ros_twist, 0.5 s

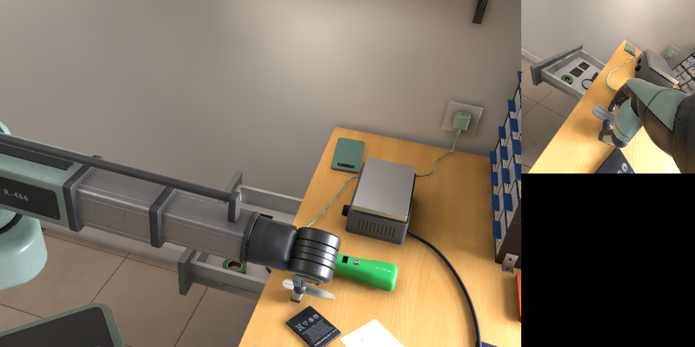R 562 -342 256, -6 7 -100, 70 71 1, 9, tips 18 29 107, 18 63 108, 6 43 70, -10 40 62. Camera 149 -921 1017, 39 72 -58, 89 -45 5

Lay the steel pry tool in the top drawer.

twist: {linear: {x: -0.003, y: 0.001, z: 0.030}, angular: {x: 0.00, y: 0.00, z: -0.02}}
gripper: {position: 0.000}
thumb: {thumb_x: 0.000, thumb_y: 0.000, thumb_z: 0.000}
index: {index_x: 0.000, index_y: 0.000, index_z: 0.000}
middle: {middle_x: 0.000, middle_y: 0.000, middle_z: -0.007}
ring: {ring_x: 0.000, ring_y: 0.003, ring_z: -0.007}
